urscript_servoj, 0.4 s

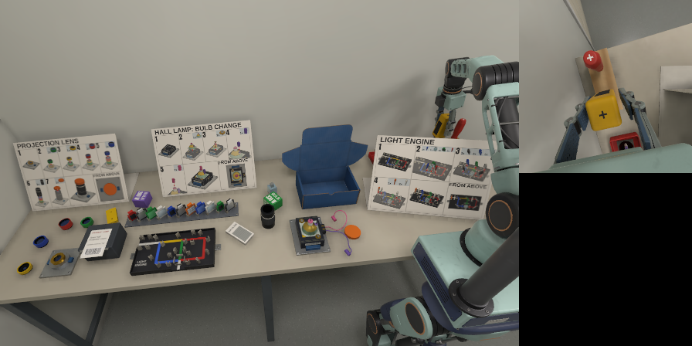R joints 10 55 -16 58 2 64 71, 649 -255 166, 1 -21 -98, -100 2 -1, 60. Torso joints 440. Base. Camera -315 620 896, 73 -3 -68, -10 -99 -5
servoj([0.1779, 0.9545, -0.2739, 1.0159, 0.0312, 1.1155, 1.2436])
rq_move(144)
set_torso([0.440])
set_base([0.000, 0.000, 0.0000])

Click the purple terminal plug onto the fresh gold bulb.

servoj([0.1755, 0.9534, -0.2742, 1.0207, 0.0314, 1.1122, 1.2455])
rq_move(85)
set_base([0.000, 0.000, -0.0001])
